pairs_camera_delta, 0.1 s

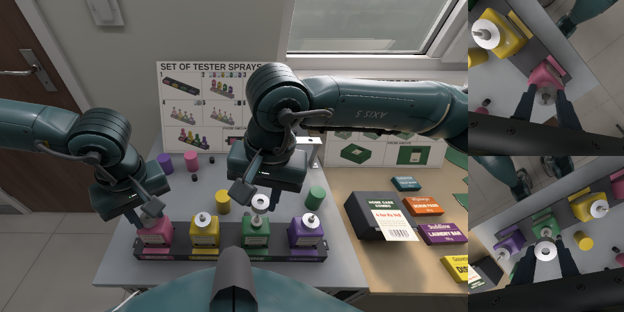R 49 83 378, 1 72 70, -97 -17 18, 32. L -174 123 415, -1 71 71, -83 39 -40, 32. Base. Head 0 45. Camera 507, 0 -71 -70

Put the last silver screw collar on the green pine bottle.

R: position x=-4 y=+9 z=+3 rotation rx=+0.0 ry=-3.2 rz=-2.4 grip=-32 | L: position x=-1 y=+1 z=+1 rotation rx=-0.5 ry=+18.9 rz=+20.0 grip=-31 | base forward=+0 left=+0 turn_left=+0.0
